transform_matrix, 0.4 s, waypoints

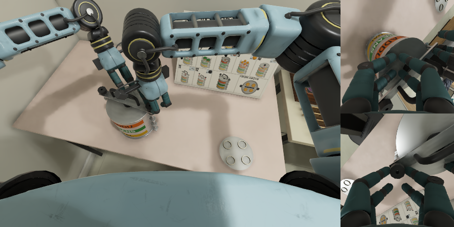R 348 49 194, 0 -1 -100, 81 59 0, 23, tips 19 -19 131, 19 20 131, -19 16 130, -19 -17 130. L 420 149 174, -41 -32 -85, -68 -51 52, 3, tips 19 10 131, 19 -9 131, -19 -9 131, -19 10 131. Base. Head 0 63. Camera 116 1 578, 45 0 -89, 0 -100 0
right matrix: -0.587 0.810 -0.001 0.348 0.810 0.587 -0.006 0.049 -0.004 -0.005 -1.000 0.194; gripper: 0.023; thumb: 0.019 -0.019 0.131; index: 0.019 0.020 0.131; middle: -0.019 0.016 0.130; ring: -0.019 -0.017 0.130
left matrix: 0.601 -0.683 -0.414 0.420 -0.799 -0.511 -0.318 0.149 0.006 0.522 -0.853 0.174; gripper: 0.003; thumb: 0.019 0.010 0.131; index: 0.019 -0.009 0.131; middle: -0.019 -0.009 0.131; ring: -0.019 0.010 0.131
base: 0.000 0.000 0.000
head: 0.000 1.098

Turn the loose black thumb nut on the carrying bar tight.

right matrix: 0.256 0.967 0.001 0.333 0.967 -0.256 -0.007 0.046 -0.007 0.003 -1.000 0.195; gripper: 0.006; thumb: 0.019 -0.006 0.126; index: 0.019 -0.001 0.123; middle: -0.019 -0.001 0.123; ring: -0.019 0.000 0.124
left matrix: 0.602 -0.681 -0.416 0.419 -0.798 -0.512 -0.317 0.150 0.003 0.523 -0.853 0.171; gripper: 0.010; thumb: 0.019 0.010 0.132; index: 0.019 -0.017 0.134; middle: -0.019 -0.018 0.134
head: -0.001 1.095
